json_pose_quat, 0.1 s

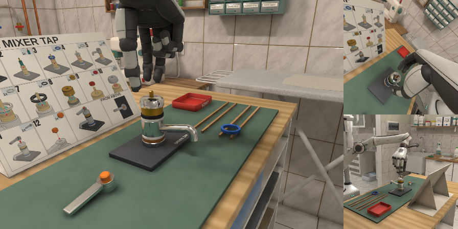R 596 378 186, 0 1 -100, 48 -88 -1, 64, tips 21 24 177, 33 109 178, 9 109 178, -14 57 94, -30 55 84. Camera 182 697 296, 68 -65 -35, -69 -72 -2
{"arm": {"position": [0.596, 0.378, 0.186], "rotation": [0.003, -0.969, -0.245, 0.001], "gripper": 0.064, "thumb": [0.021, 0.024, 0.177], "index": [0.033, 0.109, 0.178], "middle": [0.009, 0.109, 0.178], "ring": [-0.014, 0.057, 0.094], "little": [-0.030, 0.055, 0.084]}}

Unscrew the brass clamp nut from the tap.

{"arm": {"position": [0.603, 0.358, 0.182], "rotation": [-0.003, -0.977, -0.212, 0.002], "index": [0.034, 0.110, 0.178], "ring": [-0.014, 0.058, 0.093], "little": [-0.030, 0.056, 0.084]}}
